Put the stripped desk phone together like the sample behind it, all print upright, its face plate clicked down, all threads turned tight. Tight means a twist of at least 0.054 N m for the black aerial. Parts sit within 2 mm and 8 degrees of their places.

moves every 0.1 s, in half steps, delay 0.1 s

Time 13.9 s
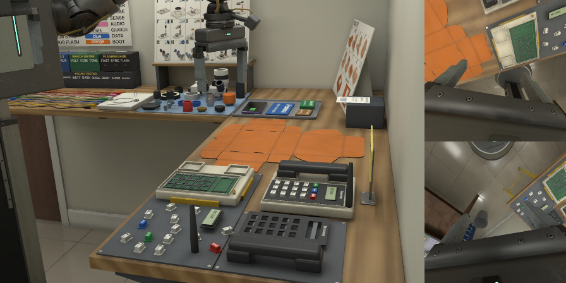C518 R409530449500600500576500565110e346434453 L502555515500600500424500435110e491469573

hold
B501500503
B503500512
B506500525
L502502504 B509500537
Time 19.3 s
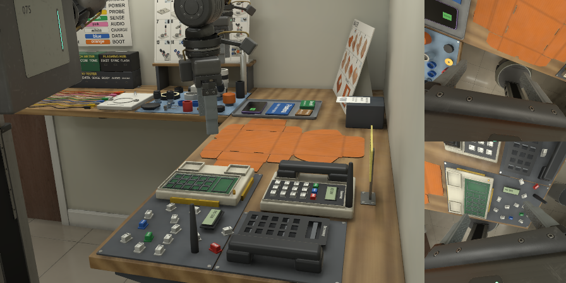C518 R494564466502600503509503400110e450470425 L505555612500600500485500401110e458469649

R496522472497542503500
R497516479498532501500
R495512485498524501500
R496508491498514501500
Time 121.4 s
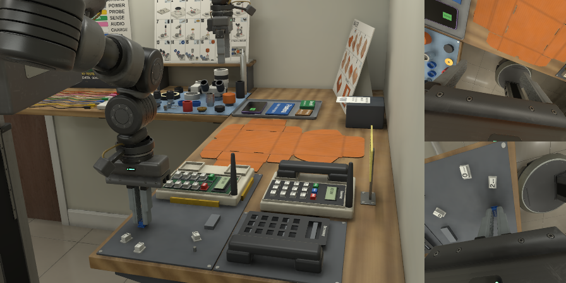C518 R461606452500600500404500529009e445510400 L505555612500600500485500401110e458469649

R528452531
R547456554
R558474567
R565492575
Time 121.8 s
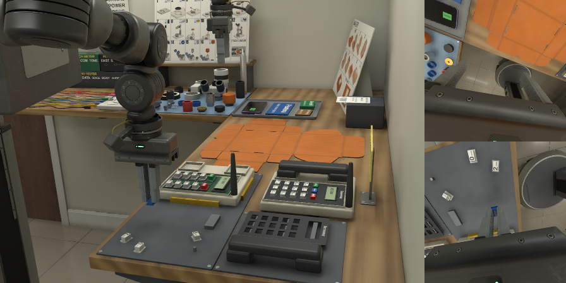C518 R467596458500600500404500529009e449503406 L505555611500600500485500401110e458469649

R567500575e551496582
R565500575
R563500572
R560504569
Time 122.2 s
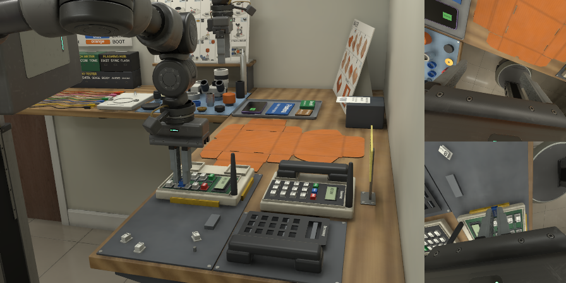C518 R481595474499600500404499529009e460502423 L505555612500600500485500401110e458469649

R549514556
R533520536
R517522516500502498500
R505518503
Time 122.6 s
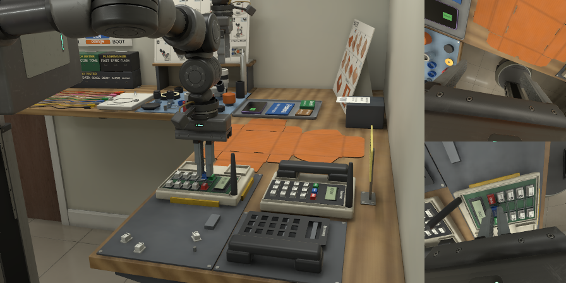C518 R491598487499600500404499529009e466505437 L505556612500600500485500401110e458469649

R500510500
R498504500
hold
R500500500
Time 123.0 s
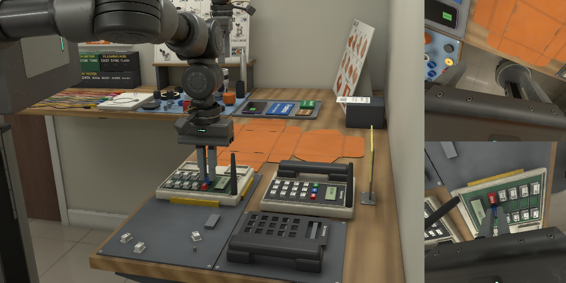C518 R492600487500600500405500530009e466507438 L505555611500600500485500401110e458469649

hold
hold
R498502500
R498506500
R500508500500500500505
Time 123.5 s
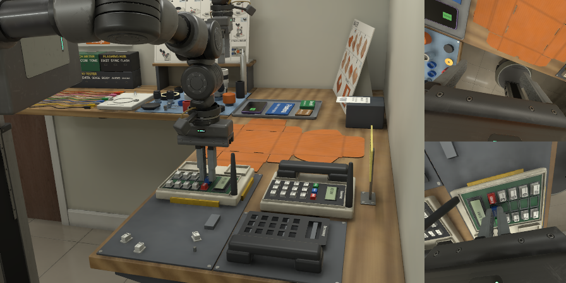C518 R492601487500600500405500530009e466507438 L505555612500600500485500401110e458469649

hold
hold
hold
R500498500
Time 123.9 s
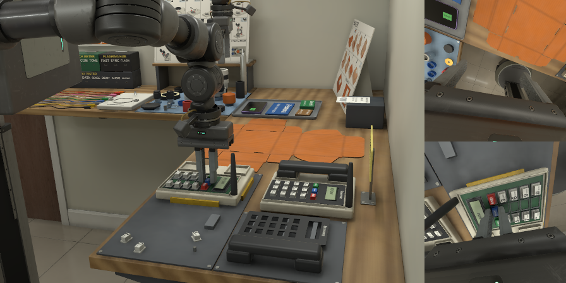C518 R492601487500600500405500530014e466508438 L505555612500600500485500401110e458469649

R500490500
R499480498500494500510
R499474485500472500500e494468490
R501472469500448500500
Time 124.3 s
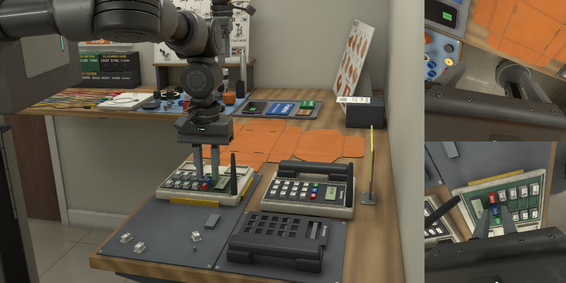C518 R492599487500600500403500525024e466506437 L505555612500600500485500401110e458469649

R503480449500426500500
R506490431500410500500
R509496426500404500500
R515498426500402500500e480476463
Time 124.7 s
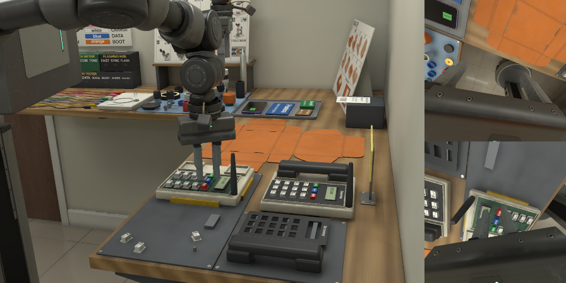C518 R493595475500600500405500468024e463500430 L505555612500600500485500401110e458469649

R523500429500402500500e484476474
R530498433500402500500e486478480
R536498434500402500500e491490486
R541500438500402500500e493500486
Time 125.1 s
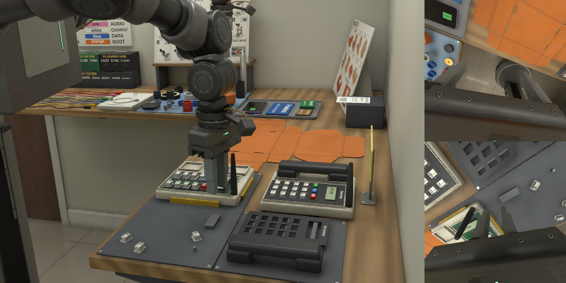C518 R498595460500600500450500413024e459495424 L505555612500600500485500401110e458469649

R543502438500402498500e497516487
R543500440500404498500e498518489
R543500440498404500500e501516496
R543500440498402500500e504520501
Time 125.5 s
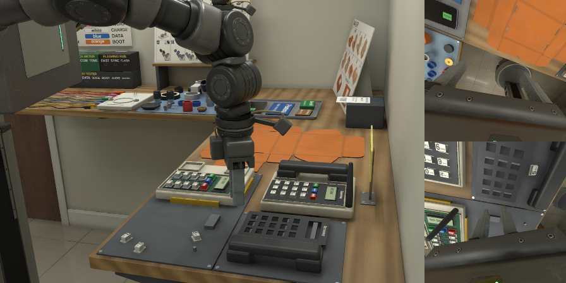C518 R508595446500600501520501402024e458497421 L505555611500600500485500401110e458469649

R543500440500400500500e507522506
R545500439500400498500e509520512
R543504440500404498500e512530517
R537510447498412500500e515534522
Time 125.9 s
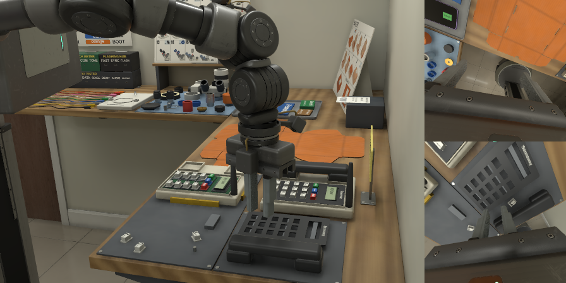C518 R517595433500600500580500440024e460501423 L505556612500600500485500401110e458469649

R527516461498428500500e515526524
R517520479500450500500
R508512492500474500500
hold
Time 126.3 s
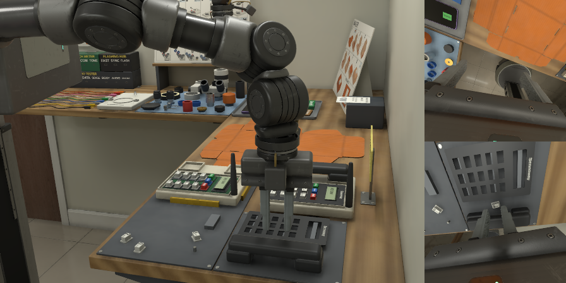C518 R522599426499600500599501483024e463507428 L505555612500600500485500401110e458469649

hold
R500518500
R500534500
R500536502500498500500
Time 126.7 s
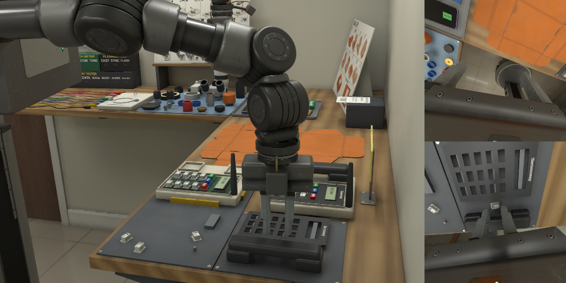C518 R522601426500600500599500484024e463508429 L505555612500600500485500401110e458469649

R500528500
R500516500
R498506500500502500490
R498502500
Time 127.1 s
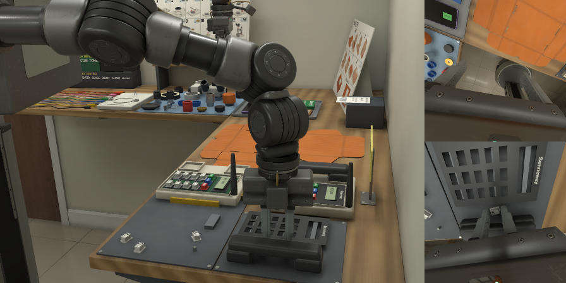C518 R522606426500600500599500485024e464513430 L505555612500600500485500401110e458469649

hold
R500500500500500500497
hold
R500496500
R500488500
R500470498
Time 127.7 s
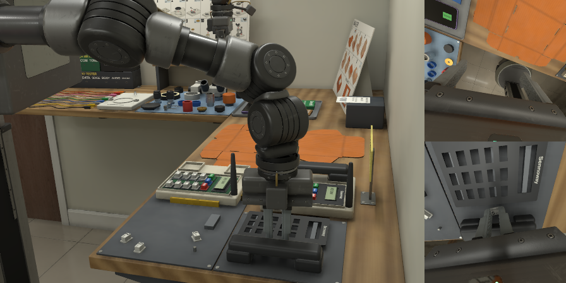C518 R522606426500600500599500484016e464513430 L505555612500600500485500401110e458469649

R498454501500502500500
R485446519500522500500
R470450540500542500500
R455466560500554500500
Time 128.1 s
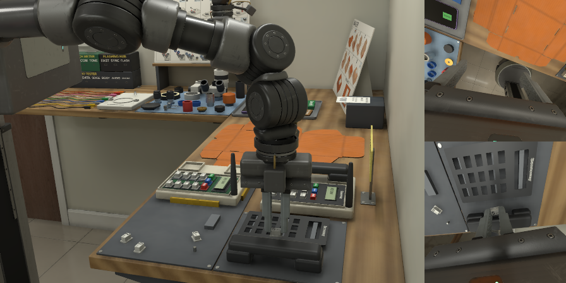C518 R521598428500600500597500478016e462506427 L505555612500600500485500401110e458469649

R446484576500560500500
R440496583500562500500
R440498583500562500500e491492486
R440500583501564502500e498488500
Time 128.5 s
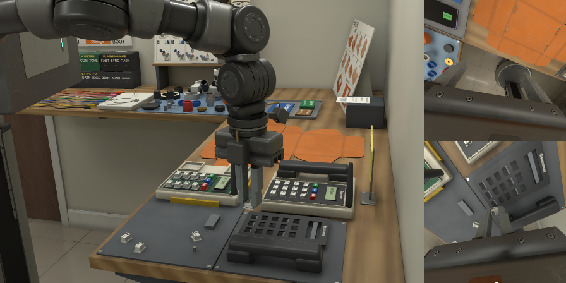C518 R510593443501600500579499439016e458503419 L505555612500600500485500401110e458469649

R439500585501564502500e504490509
R441502585500562500500e509496516
R445500586500562500500e514494528
R449500589501564502500e519490541
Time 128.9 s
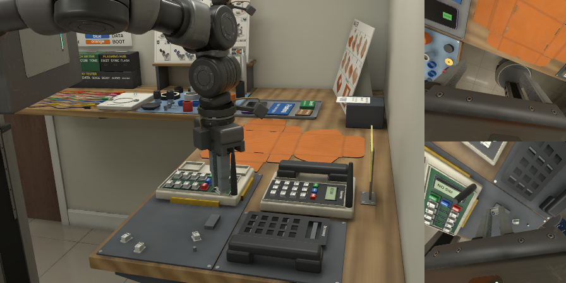C518 R498593461501600499543499410016e458501420 L505555612500600500485500401110e458469649

R452500592501564502500e522498546
R457504591500562500500e523496552
R460510585500558500500e523498559
R469520565502548500500e518506547
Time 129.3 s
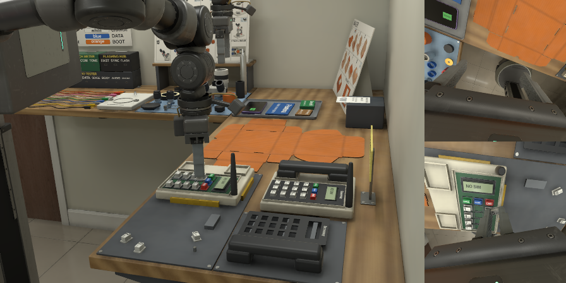C518 R487593480500600500498500400016e463500430 L505555612500600500485500401110e458469649

R480528541502538500500e513522532
R492526517500520500500
R497520503
R500512500
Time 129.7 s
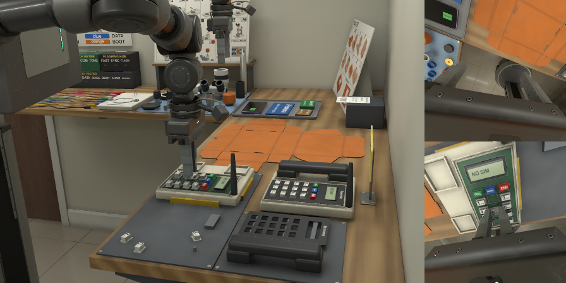C518 R482598490500600500471500404016e466503438 L505555612500600500485500401110e458469649

R500508500502500500500
hold
hold
hold
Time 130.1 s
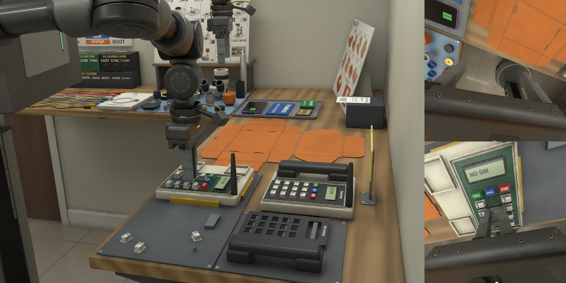C518 R483600490500600500471500404016e466504437 L505555612500600500485500401110e458469649

R500500500498500500505
hold
R500498500500500500500
hold
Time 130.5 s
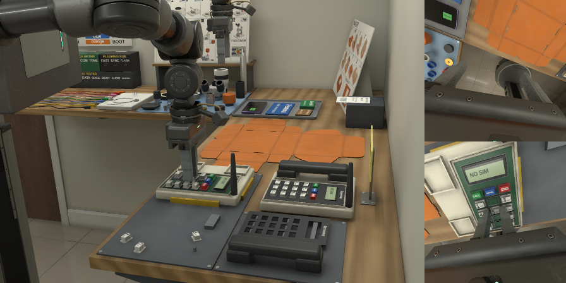C518 R483600490500600500471500404021e466504438 L505555612500600500485500401110e458469649

R500494500
R500486500
R495482487500490500500
R486486462500474500497
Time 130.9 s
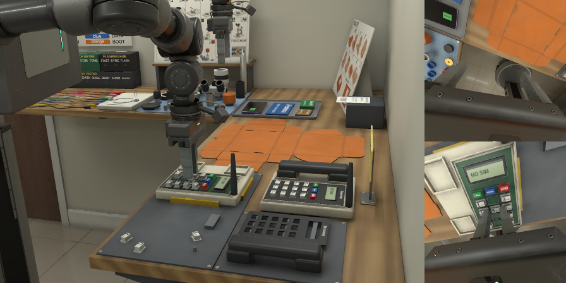C518 R483598490500600500471500404021e466503438 L505555612500600500485500401110e458469649

R478490433500456500500
R473496414500444500500
R469500404500438502500
R467500402500434502500
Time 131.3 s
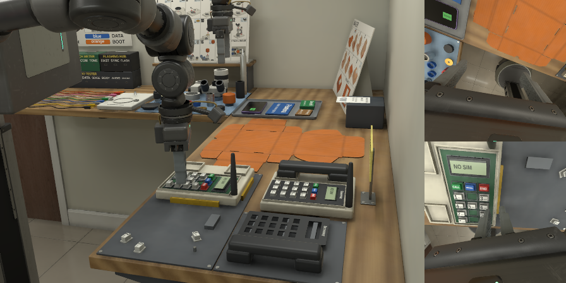C518 R478597475500600500506500400018e461500426 L505555612500600500485500401110e458469649

R467498404500434500500e446486416
R467500404500436500500e442486421
R467500402500434500500
R467500402500434500500
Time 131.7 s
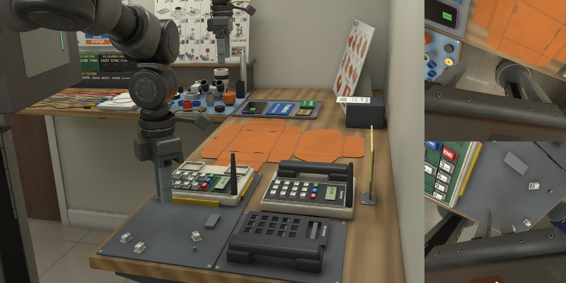C518 R471597454500600500552500414018e450498408 L505555612500600500485500401110e458469649

R467504404500436500500
R469514411498438500500
R477522431498446500500e447524453
R487530460500460502500e470534470
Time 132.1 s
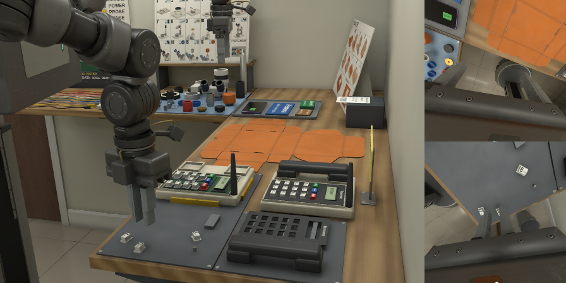C518 R464599434501600500585499447018e435499392 L505555611500600500485500401110e458469649

R494526482500476502500
R499514494
hold
hold
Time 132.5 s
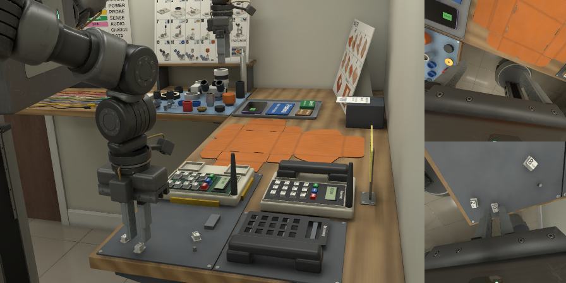C518 R463603430500600500592500461018e431504388 L505555612500600500485500401110e458469649

hold
R500514500
R500526500
R500522500
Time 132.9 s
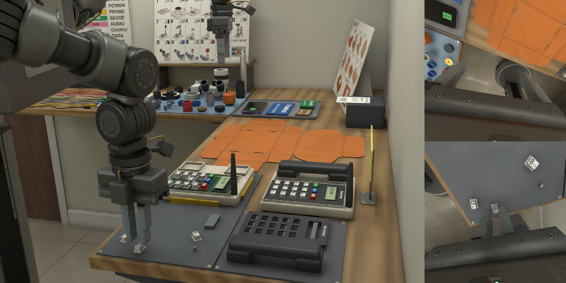C518 R463605431500600500592500460018e431505388 L505555612500600500485500401110e458469649

R500510500
hold
hold
R498500500500498500491
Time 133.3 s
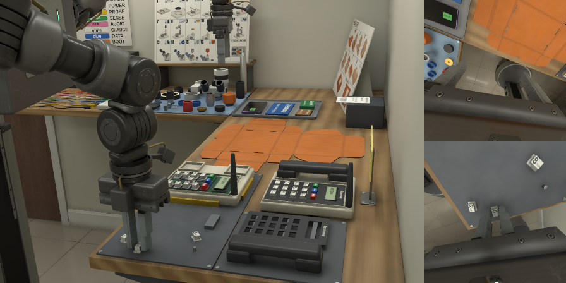C518 R463607431500600500592500460018e432507389 L505555612500600500485500401110e458469649

R500500500
hold
hold
hold
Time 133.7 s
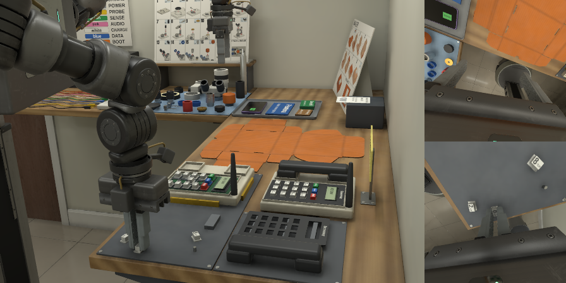C518 R463607431500600500592500461010e432507389 L505555612500600500485500401110e458469649

R498494500
R500486502500500500497
R501468506
R504450519500498500500
R507450549500496500500
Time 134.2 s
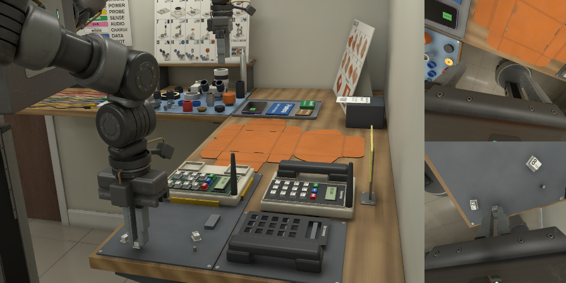C518 R463604431500600500592500461009e431505389 L505555611500600500485500401110e458469649

R515460579500496500500
R516478598500496500500e571476568
R518492607500496500500
R516498606500496500500
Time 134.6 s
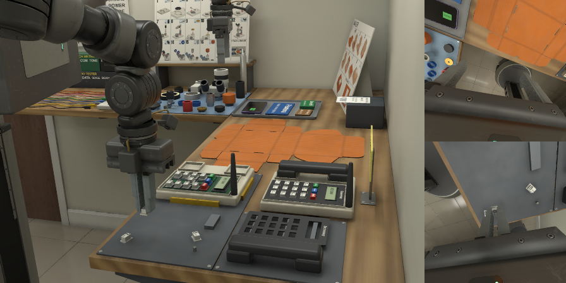C518 R465595446500600500593500464009e441499398 L505555611500600500485500401110e458469649

R517500604500496500500
R517500604500494500500
R516500606
R519502605500496500500e550498596
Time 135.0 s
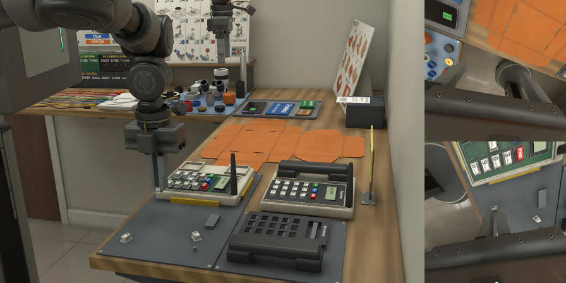C518 R469595469500600500594500467009e456498417 L505555611500600500485500401110e458469649

R516504600502496500500
R513512579502496500500
R508520555
R504522526500498498500
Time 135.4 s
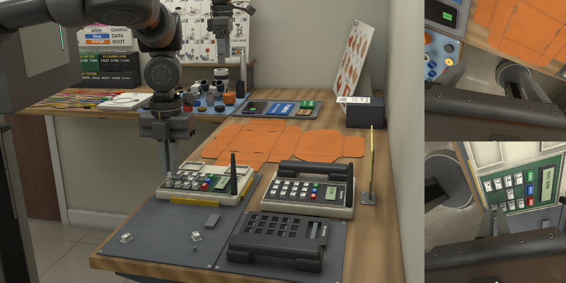C518 R472596490499600500595500470009e465500436 L505556612500600500485500401110e458469649

R501518506
R500510500
hold
R500500500
